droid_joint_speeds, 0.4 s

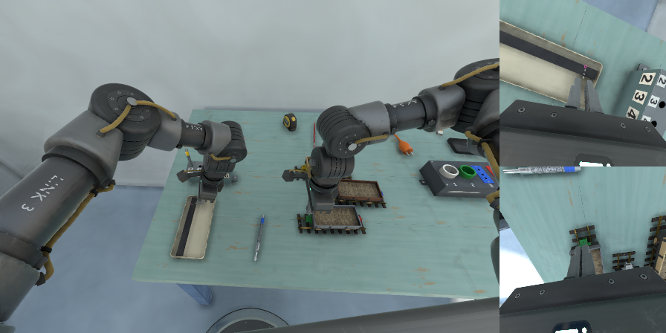R joints 93 33 -111 123 -72 -9 -84, 417 -220 920, 0 0 -100, 99 -12 0, 1. L joints 89 -9 -129 71 -76 8 80, 527 115 857, 1 41 -91, 100 -1 0, 9. Torso joints 791. Base. Head -6 50. Camera 127 -9 1483, 64 -7 -76, -11 -99 0

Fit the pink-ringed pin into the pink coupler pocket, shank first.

[-0.02, 0.00, -0.01, -0.01, 0.01, -0.02, -0.02, 0.96, -0.01, 0.01, -0.01, 0.00, 0.01, -0.01, -0.01, 0.91, 0.000, 0.000, 0.000, 0.000, 0.00, 0.00]
